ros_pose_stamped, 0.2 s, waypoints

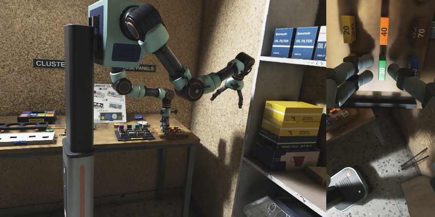R 608 -131 318, 9 42 -90, 85 -50 -15, 126, tips 0 -75 146, 12 74 147, -12 74 147. L 487 274 44, 0 0 -100, -19 -98 0, 18, tips 0 18 145, 12 -17 147, -12 -17 146. Base. Camera -286 -1057 561, 48 85 -24, 88 -47 7
right_pose: {position: {x: 0.6080, y: -0.1313, z: 0.3182}, orientation: {x: -0.853, y: -0.472, z: -0.147, w: 0.168}}
right_gripper: {position: 0.1261}
right_thumb: {thumb_x: 0.0000, thumb_y: -0.0749, thumb_z: 0.1456}
right_index: {index_x: 0.0115, index_y: 0.0736, index_z: 0.1467}
right_middle: {middle_x: -0.0115, middle_y: 0.0736, middle_z: 0.1467}
left_pose: {position: {x: 0.4866, y: 0.2740, z: 0.0436}, orientation: {x: -0.996, y: 0.093, z: -0.002, w: 0.001}}
left_gripper: {position: 0.0175}
left_thumb: {thumb_x: 0.0000, thumb_y: 0.0177, thumb_z: 0.1454}
left_index: {index_x: 0.0115, index_y: -0.0168, index_z: 0.1466}
left_middle: {middle_x: -0.0115, middle_y: -0.0171, middle_z: 0.1463}
base: {forward: 0.0000, left: 0.0000, turn_left: 0.000}

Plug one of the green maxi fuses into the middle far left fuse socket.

right_pose: {position: {x: 0.6079, y: -0.1313, z: 0.3181}, orientation: {x: -0.853, y: -0.472, z: -0.147, w: 0.168}}
left_pose: {position: {x: 0.4860, y: 0.2739, z: 0.0431}, orientation: {x: -0.996, y: 0.093, z: -0.002, w: 0.001}}
left_gripper: {position: 0.0099}
left_thumb: {thumb_x: 0.0000, thumb_y: 0.0132, thumb_z: 0.1453}
left_index: {index_x: 0.0115, index_y: -0.0123, index_z: 0.1466}
left_middle: {middle_x: -0.0115, middle_y: -0.0131, middle_z: 0.1463}
